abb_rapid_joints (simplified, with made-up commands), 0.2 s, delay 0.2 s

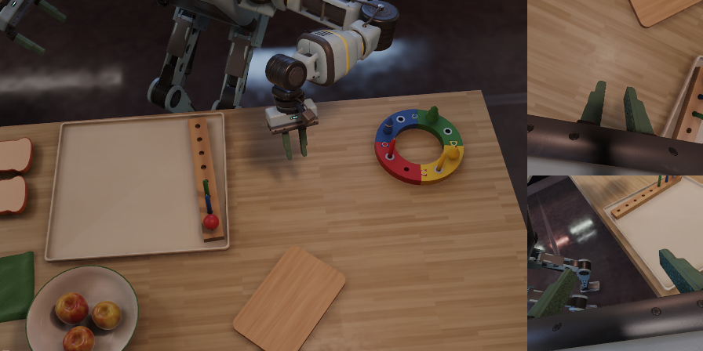R joints 87 48 -24 114 -62 89 -37, 440 -169 243, -11 82 -56, 99 15 2, 110. L joints 109 88 -62 116 -108 92 66, 465 526 160, 32 28 -91, 65 -76 0, 25. Torso joints 305. Base. Camera 1291 867 1464, -48 -25 -84, -43 90 -2
T_ROB_R: MoveAbsJ [86.5,47.9,-24.1,113.5,-61.6,88.8,-37.0], v10, fine, tool0;
T_ROB_R: g_MoveTo 110.0;
T_ROB_L: MoveAbsJ [108.9,88.2,-62.3,116.0,-107.8,92.2,65.7], v10, fine, tool0;
T_ROB_L: g_MoveTo 25.2;
Set_torso [305.4];
Set_base [0.0,0.0,0.0];

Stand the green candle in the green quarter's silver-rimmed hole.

T_ROB_R: MoveAbsJ [86.4,47.9,-24.1,113.5,-61.7,88.8,-37.2], v10, fine, tool0;
T_ROB_L: MoveAbsJ [114.1,72.9,-66.6,113.2,-110.6,95.2,67.1], v400, fine, tool0;
Set_base [-0.1,0.1,0.0];
